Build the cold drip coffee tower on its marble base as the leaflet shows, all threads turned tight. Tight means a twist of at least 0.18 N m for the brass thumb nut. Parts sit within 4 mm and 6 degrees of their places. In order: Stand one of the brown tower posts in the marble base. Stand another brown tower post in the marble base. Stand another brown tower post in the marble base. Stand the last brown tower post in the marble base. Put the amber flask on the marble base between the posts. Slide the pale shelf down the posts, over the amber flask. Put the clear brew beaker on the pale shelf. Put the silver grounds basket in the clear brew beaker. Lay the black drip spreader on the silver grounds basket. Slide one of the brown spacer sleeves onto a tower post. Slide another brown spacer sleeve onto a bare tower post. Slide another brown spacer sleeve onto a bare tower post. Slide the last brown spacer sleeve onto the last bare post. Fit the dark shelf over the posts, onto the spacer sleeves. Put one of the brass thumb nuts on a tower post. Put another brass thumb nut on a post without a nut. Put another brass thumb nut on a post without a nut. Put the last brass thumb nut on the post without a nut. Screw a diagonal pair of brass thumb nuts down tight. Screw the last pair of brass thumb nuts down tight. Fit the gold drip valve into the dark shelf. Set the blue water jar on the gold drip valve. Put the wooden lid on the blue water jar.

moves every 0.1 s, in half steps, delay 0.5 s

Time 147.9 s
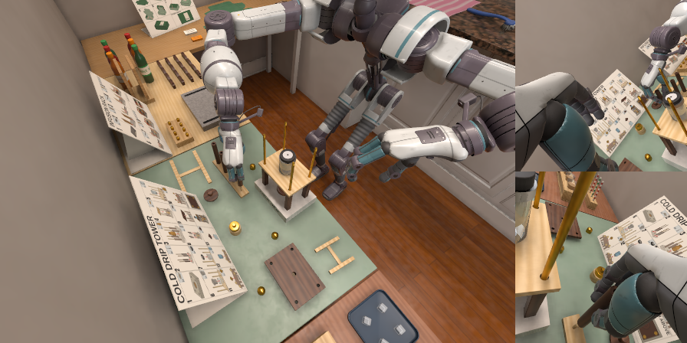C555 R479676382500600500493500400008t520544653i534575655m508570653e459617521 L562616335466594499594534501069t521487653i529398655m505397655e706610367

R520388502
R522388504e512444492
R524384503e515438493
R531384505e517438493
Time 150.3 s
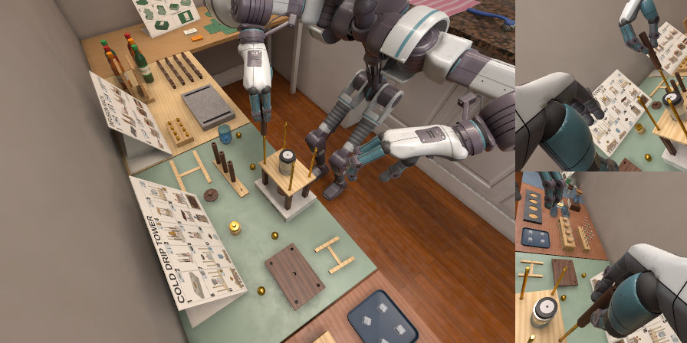C555 R502613387503600495493495400008t521544653i534575655m509570653e463585522 L562616335466594499594534501069t521487653i529398655m505397655e707610367

R500512500
R500518500e497504505
R500524500
R500522500
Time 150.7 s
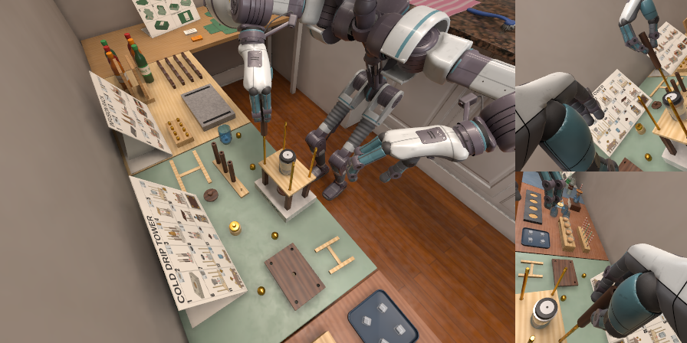C555 R502613386503600495493495400008t521544653i534575655m509570653e463585521 L562616335466594499594534501069t521487653i529398655m505397655e707610367

R500516500
hold
hold
hold
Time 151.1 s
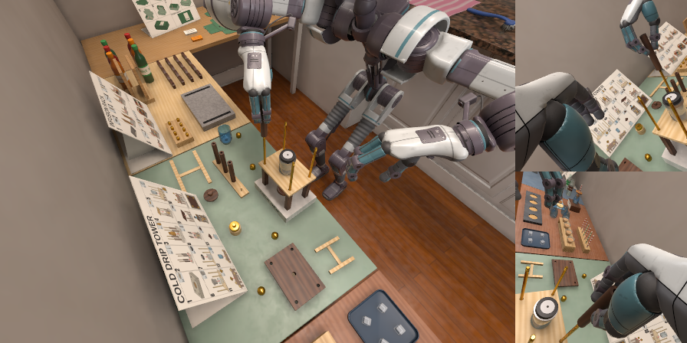C555 R502615387504600494493494400008t521544653i534575655m509570653e463587522 L562616335466594499594534501069t521487653i529398655m505397655e707609367

R500534500
R500570500
R500596500e489544506
R498594501e491540505
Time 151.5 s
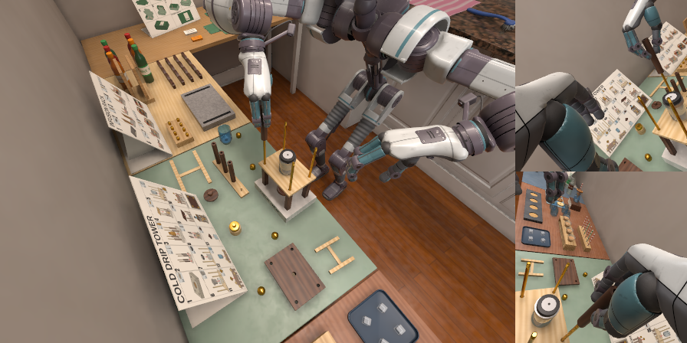C555 R502618387504600494493494400008t521544653i534575655m509570653e462588523 L562616335466594499594534501069t521487653i529398655m505397655e707609367

R500590500e491542505
R503588501e493540504
R502576499
R500560500
R500536500
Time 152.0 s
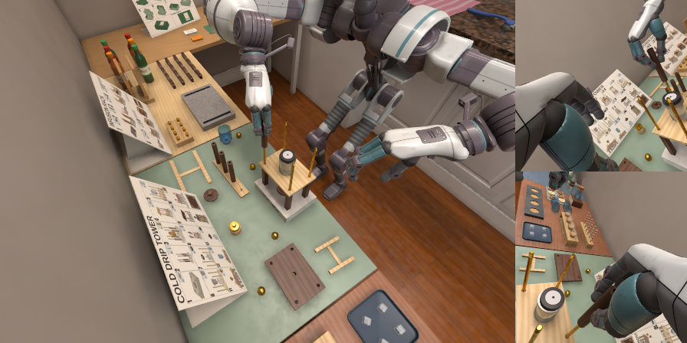C555 R502629387504600494493494400008t521544653i534575655m509570653e461593523 L562616335466594499594534501069t521487653i529398655m505397655e707609367

hold
hold
hold
hold
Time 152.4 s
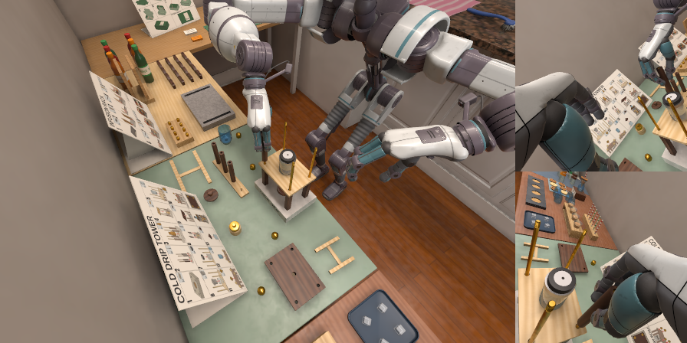C555 R502646386504600494493494400008t521544653i534575655m509570653e460601524 L562616335466594499594534501069t521487653i529398655m505397655e707609367

Rt502505498i499495498
Rt501500500i500499500
Rt500499500i500501500m500501500
hold
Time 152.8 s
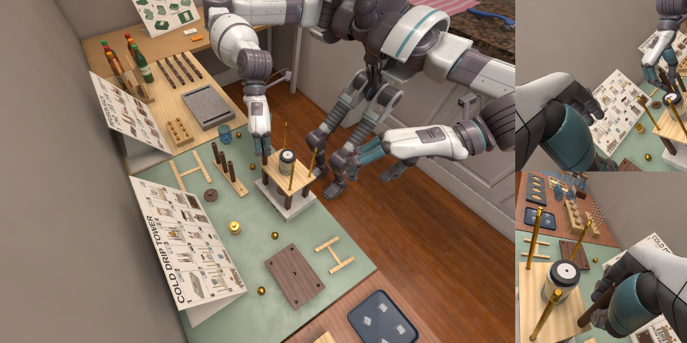C555 R502651387504600494493494400008t521544653i534576655m509570653e459604524 L562616335466594499594534501069t521487653i529398655m505397655e707609367

Rt500499500i500501500m500502500
Rt500499500i500501500m500502500
Rt500495500i500505500m500507501
Rt500491500i499507499m500510501
Rt500489500i499509499m500512501
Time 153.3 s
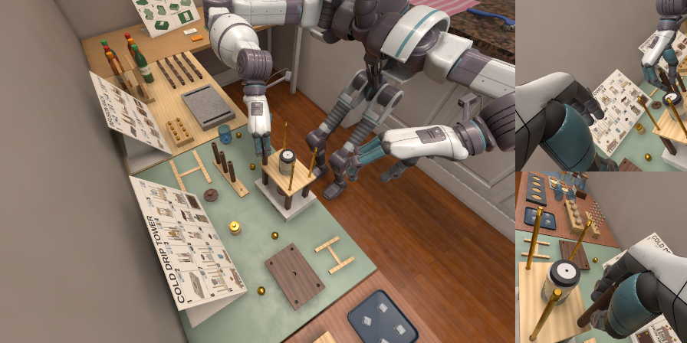C555 R502651386504600494493494400011t521543653i534577655m509571653e459604524 L562616335466594499594534501069t521487653i529398655m505397655e707609367

Ri500505499m500509500
Ri500502500m500505500
hold
hold
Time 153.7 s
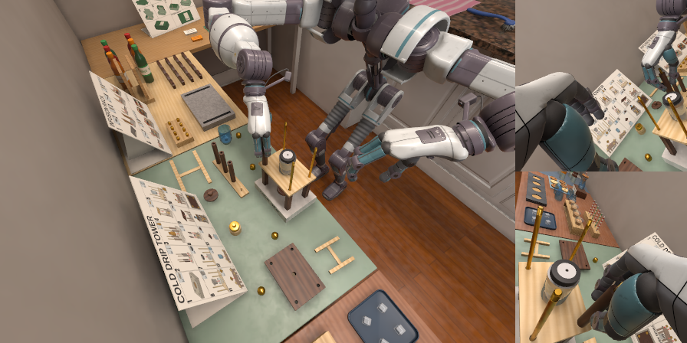C555 R502651386504600494493494400017t521540653i534580655m509575654e459604524 L562616335466594499594534501069t521487653i529398655m505397655e707609367

hold
R500480500
R500444500
R500414500e506454498
R501404502e510448497 Le500502500
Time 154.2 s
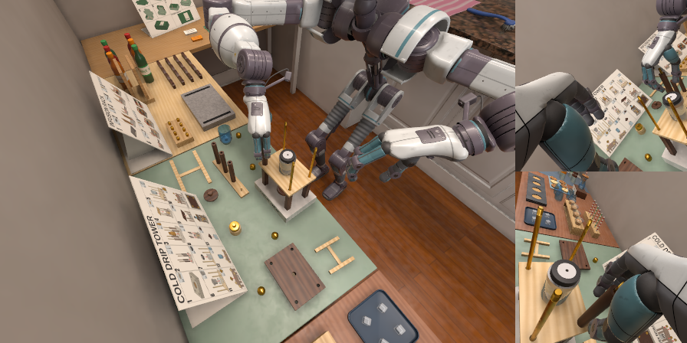C555 R502651386504600494493494400035t521530653i534586655m509586654e459604524 L562616335466594499594534501069t521487653i529398655m505397655e707609367

R494418502503500501500t500497500i500502500m500502500e508452499
R483446505
R470476505503500501500
R463518508503500501500
R459542509503500501500
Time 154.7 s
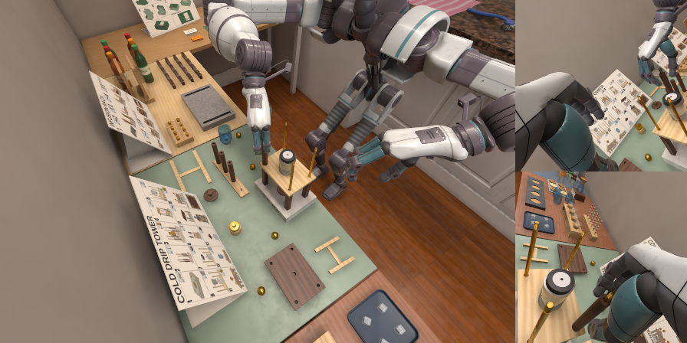C555 R502642386504600494493494400035t521530653i534586655m509586654e460599524 L562616335466594499594534501069t521487653i529398655m505397655e707609367

R459550509503500501500
R461550508503500501500
R463552508503500501500e494520514
R463554510503500501500e494524514
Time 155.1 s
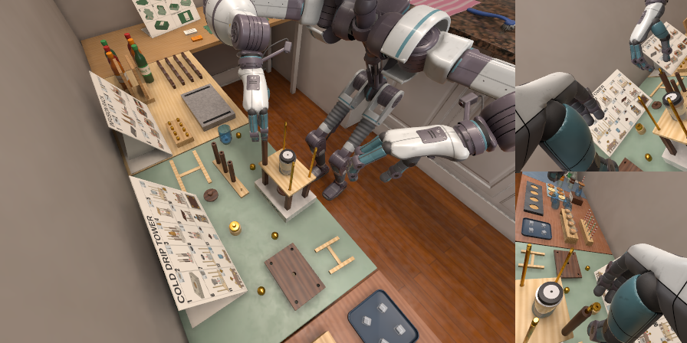C555 R499629387503600495493495400040t521528653i534588655m509588654e461593524 L562616335466594499594534501069t521487653i529398655m505397655e707609367

R461552510e494526514
R455562510501500502500e493536517
R443576514503500503500e493536519
R436590516e493546523
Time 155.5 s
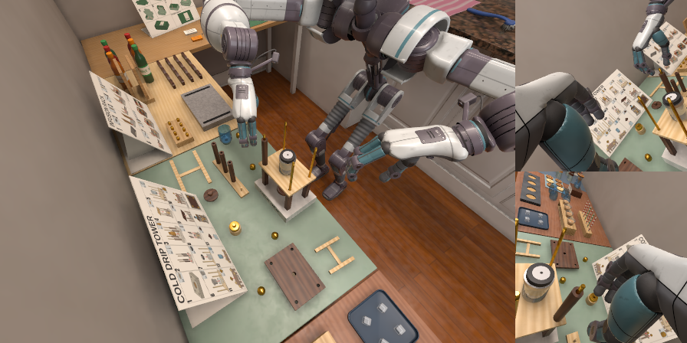C555 R491638389502600497493497400040t521528653i534588655m509588654e459599527 L562616335466594499594534501069t521487653i529398655m505397655e707609367

R431592515503500501500e494546521
R445576513 L500502500
R471538507501500502500
R494508502
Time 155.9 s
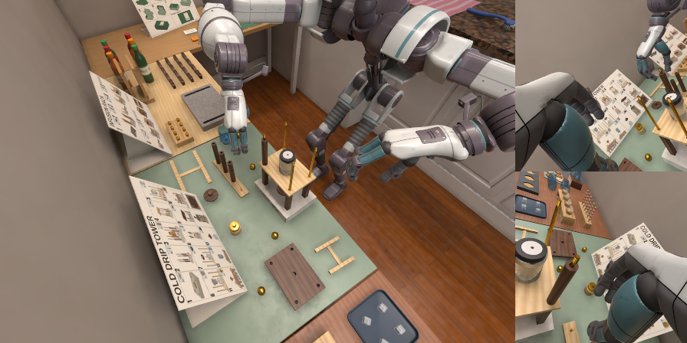C555 R483649391501600498494498400040t521528653i534588655m509588654e458604530 L562616335466594499594534501069t521487653i529398655m505397655e707609367

hold
hold
hold
hold
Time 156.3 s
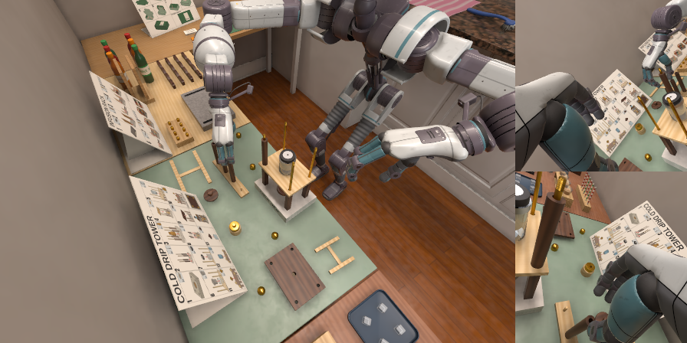C555 R470667394501600500494500400040t521528653i534588655m509588654e457613534 L562616335466594499594534501069t521487653i529398655m505397655e707610367

R500526500
R500550500
R500564500
R499556498e500522500
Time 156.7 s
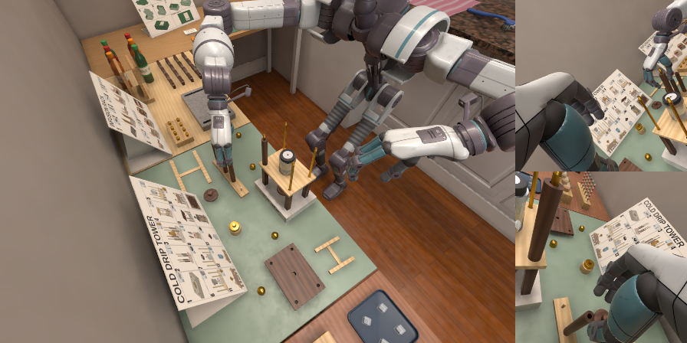C555 R470668394500600500494500400040t521528653i534588655m509588654e457613534 L562616335466594499594534501069t521487653i529398655m505397655e707610367

R500552500
R500550500
R500550500
R500550500
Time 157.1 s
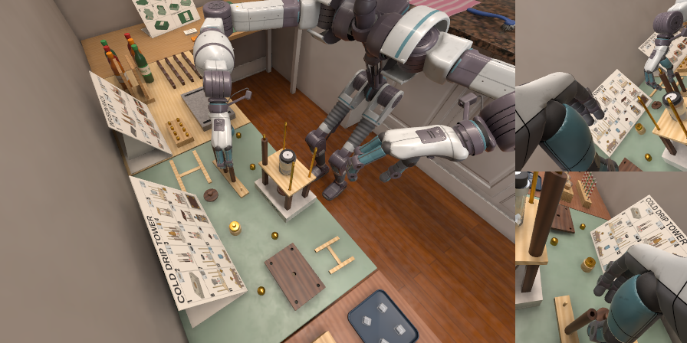C555 R469673394500600500494500400040t521528653i534588655m509588654e457616534 L562616335466594499594534501069t521487653i529398655m505397655e707610367

R500532500
R500514500
hold
Rt500502500i500498500m500499500
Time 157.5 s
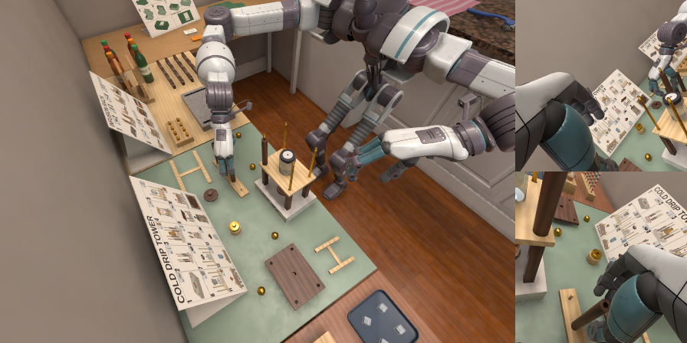C555 R469683394500600500494500400040t521528653i534588655m509588654e457621534 L562616335466594499594534501069t521487653i529398655m505397655e706610367

Rt500506500i500495500m500495500
hold
Rt500505500i500495500m500495500
Rt500504500i500495500m500495500
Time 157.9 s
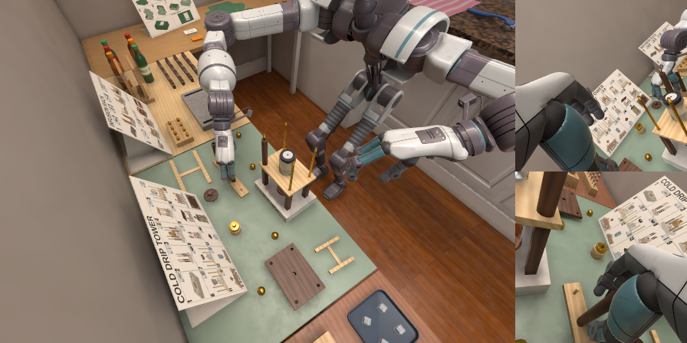C555 R469690394500600500494500400040t521528653i534588655m509588654e457625533 L562616335466594499594534501069t521487653i529398655m505397655e706610367

Rt500504500i500495500m500495500
Rt500504500i500495500m500495500
Rt500504500i500495500m500495500
Rt500504500i500495500m500495500
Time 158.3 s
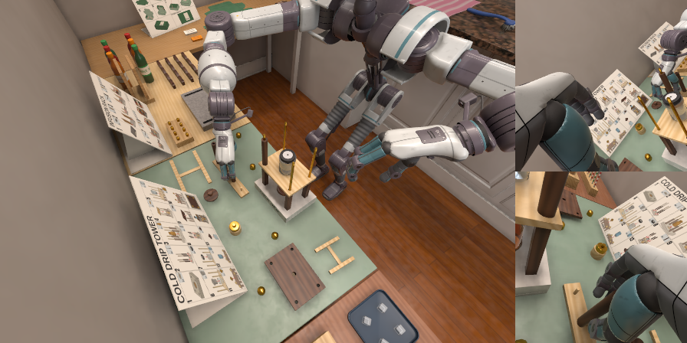C555 R469690394500600500494500400032t521532653i534584655m509584654e457625533 L562616335466594499594534501069t521487653i529398655m505397655e707610367

Rt500504500i500495500m500495500
Rt500504500i500495500m500495500
Rt500499500i500499500m500495500
Rt500502500i500498500m500499500
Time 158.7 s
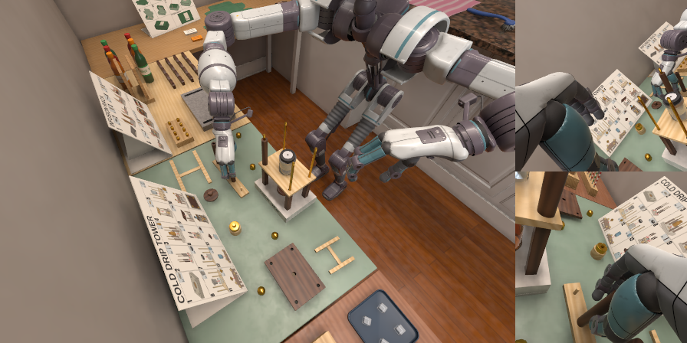C555 R469690394500600500494500400021t521537653i534578655m509578654e457625533 L562616335466594499594534501069t521487653i529398655m505397655e707610367

Rt501507498i499497499m500499499
Rt501511497i499495498m500498498
Rt501509497i499496498
Ri499495498
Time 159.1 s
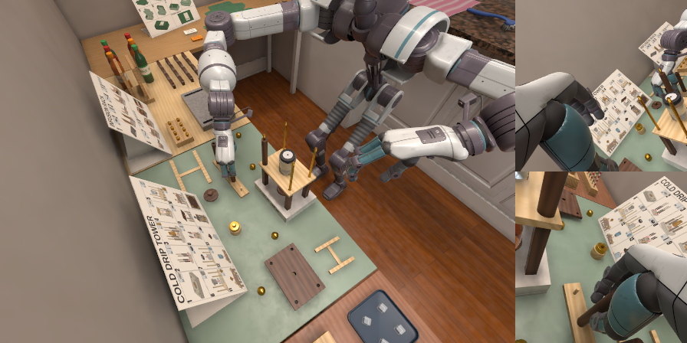C555 R469690394500600500494500400013t521540654i534573655m509573655e457625533 L562616335466594499594534501069t521487653i529398655m505397655e707610367

Rt500508498
Rm499497499
hold
hold
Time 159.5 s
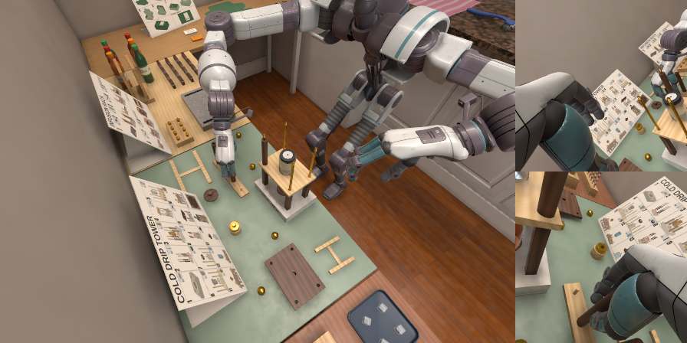C555 R469690394500600500494500400011t521541653i534573655m509572654e457625533 L562616335466594499594534501069t521487653i529398655m505397655e707610367

R503460501t500508498i499494499e499474503
R504420501e498454501
R519390500t500509497i499494498m500496498e499442503
R537394505t500510497e500446500
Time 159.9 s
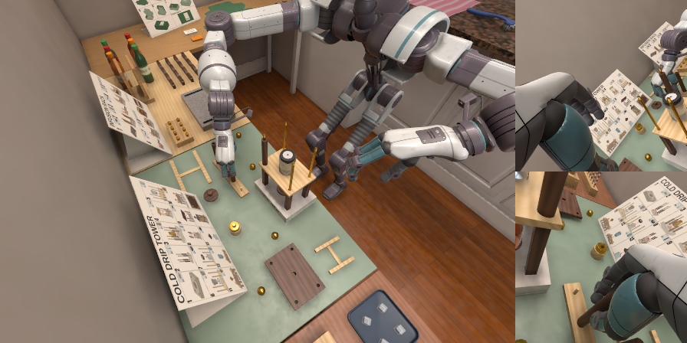C555 R469690394500600500494500400010t521541653i534573655m509571654e457625533 L562616335466594499594534501069t521487653i529398655m505397655e707610367

R547388504e501442497
R549390503i499494498e503444495
R549388501e505442494
R547392502e507440489
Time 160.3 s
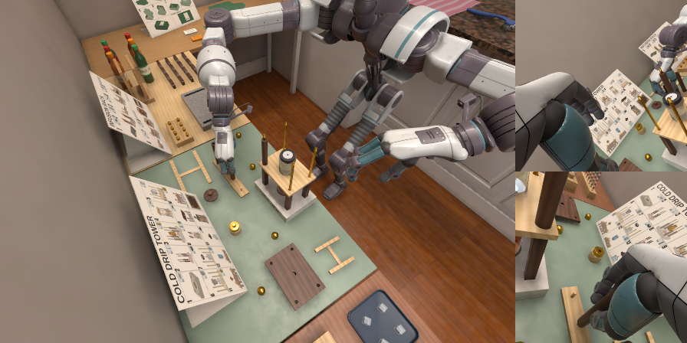C555 R469683394500600499493499400009t521542653i534572655m508571654e457620534 L562616335466594499594534501069t521487653i529397655m505397655e707609367

R539410503e507450489
R532430502e506462494
R524444503e505470496
R526440502e506468494
